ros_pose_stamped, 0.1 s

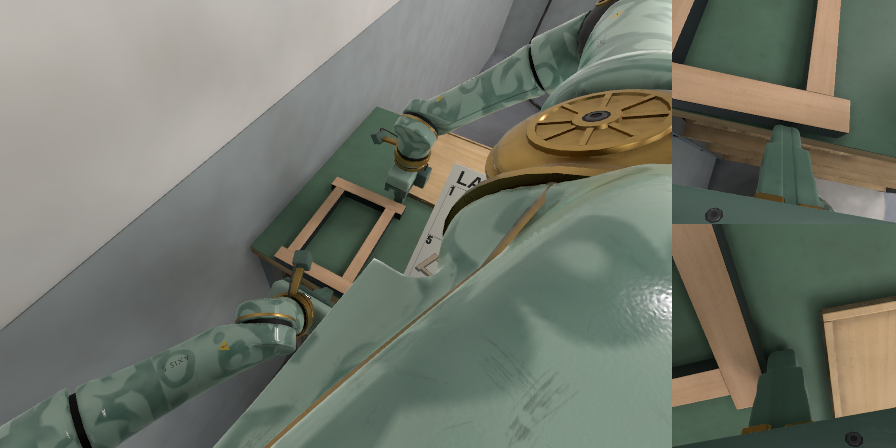R 274 -531 16, 2 0 -100, 12 -99 0, 0. L 258 -245 17, 8 -65 -75, -99 -12 0, 0. Base. Head -52 54. Camera 83 -57 604, 36 -46 -81, -78 -62 0
right_pose: {position: {x: 0.2736, y: -0.5309, z: 0.0163}, orientation: {x: -0.998, y: -0.061, z: -0.010, w: 0.002}}
right_gripper: {position: 0.0000}
left_pose: {position: {x: 0.2579, y: -0.2447, z: 0.0174}, orientation: {x: 0.703, y: -0.619, z: 0.262, w: 0.233}}
left_gripper: {position: 0.0000}
base: {forward: 0.0000, left: 0.0000, turn_left: 0.000}
head: {pan: -0.899, tilt: 0.950}

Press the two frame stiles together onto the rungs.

right_pose: {position: {x: 0.3096, y: -0.5286, z: 0.0162}, orientation: {x: -0.998, y: -0.060, z: -0.035, w: 0.003}}
left_pose: {position: {x: 0.2946, y: -0.2396, z: 0.0170}, orientation: {x: 0.703, y: -0.619, z: 0.262, w: 0.234}}
base: {forward: 0.0001, left: 0.0000, turn_left: 0.000}
